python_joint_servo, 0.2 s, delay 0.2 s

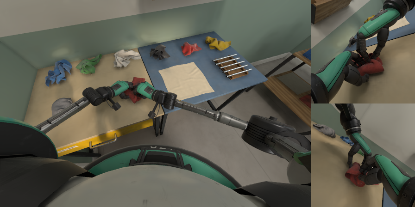R joints 42 26 -79 95 -5 -10 49, 427 146 816, 29 52 -81, 41 70 59, 5, tips 15 37 125, 21 57 126, 4 57 125, -13 58 122, -28 59 109. L joints -5 54 -21 118 37 -30 9, 434 194 802, 24 -14 -96, -83 48 -28, 36, tips 16 -26 123, 21 -77 125, 4 -78 125, -12 -76 122, -28 -78 110. Torso joints 285. Base. Head 5 57. Camera 104 6 1321, 47 5 -88, 9 -100 -1
right.servo_j([0.734, 0.458, -1.381, 1.651, -0.083, -0.174, 0.861])
right.gripper.move(0.005)
right.move_thumb(0.015, 0.037, 0.125)
right.move_index(0.021, 0.057, 0.126)
right.move_middle(0.004, 0.057, 0.125)
right.move_ring(-0.013, 0.058, 0.122)
right.move_little(-0.028, 0.059, 0.109)
left.servo_j([-0.089, 0.943, -0.367, 2.052, 0.640, -0.520, 0.157])
left.gripper.move(0.036)
left.move_thumb(0.016, -0.026, 0.123)
left.move_index(0.021, -0.077, 0.125)
left.move_middle(0.004, -0.078, 0.125)
left.move_ring(-0.012, -0.076, 0.122)
left.move_little(-0.028, -0.078, 0.110)
torso.move(0.285)
base.move(0.000, 0.000, 0.000)
head.move(0.089, 0.993)

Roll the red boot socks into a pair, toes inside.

right.servo_j([0.736, 0.469, -1.382, 1.663, -0.079, -0.176, 0.861])
right.move_middle(0.004, 0.058, 0.126)
right.move_ring(-0.013, 0.058, 0.121)
left.servo_j([-0.107, 0.925, -0.363, 2.034, 0.621, -0.453, 0.143])
left.gripper.move(0.030)
left.move_thumb(0.015, -0.026, 0.124)
left.move_index(0.021, -0.071, 0.125)
left.move_middle(0.004, -0.070, 0.125)
left.move_ring(-0.012, -0.067, 0.122)
left.move_little(-0.028, -0.072, 0.110)
head.move(0.086, 0.993)
